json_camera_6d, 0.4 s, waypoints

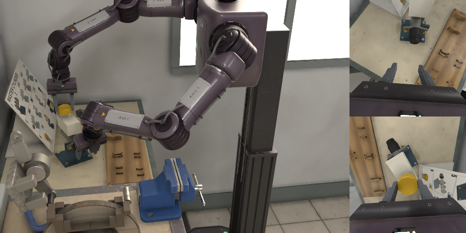R -436 -35 1798, -2 87 50, -98 7 -17, 51. L -323 135 1669, -28 57 77, 82 -26 50, 56. Base. Camera 1880, 2 -87 -49
{"right": {"position": [-0.436, -0.035, 1.798], "rotation": [0.185, 0.493, -0.850, -0.983, 0.072, -0.172], "gripper": 0.051}, "left": {"position": [-0.323, 0.135, 1.669], "rotation": [-0.490, -0.777, 0.396, 0.824, -0.265, 0.501], "gripper": 0.056}, "base": [0.000, 0.000, 0.000]}

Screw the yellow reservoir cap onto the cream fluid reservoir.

{"right": {"position": [-0.436, -0.023, 1.804], "rotation": [0.185, 0.496, -0.848, -0.982, 0.068, -0.175], "gripper": 0.041}, "left": {"position": [-0.323, 0.134, 1.669], "rotation": [-0.490, -0.777, 0.396, 0.824, -0.264, 0.501], "gripper": 0.056}, "base": [0.000, 0.000, 0.000]}
